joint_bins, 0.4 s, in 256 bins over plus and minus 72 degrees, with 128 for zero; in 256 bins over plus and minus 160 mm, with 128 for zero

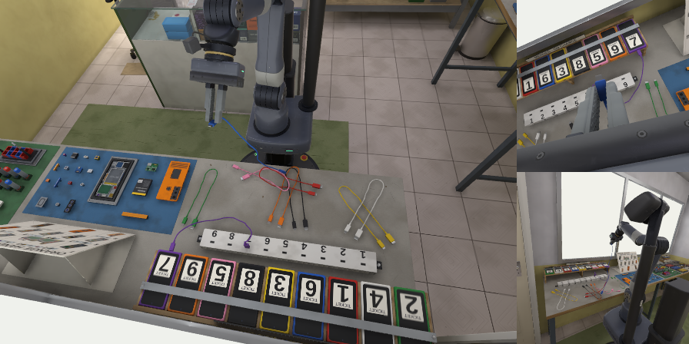R joints 10 -6 75 3 66 -3, 469 -66 450, 70 -9 -71, -13 -99 -1, 12. Torso joints 463. Base. Camera 892 137 908, -52 -15 -84, -15 99 -8

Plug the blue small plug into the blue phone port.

124 124 107 136 148 120 15 128 128 128 128
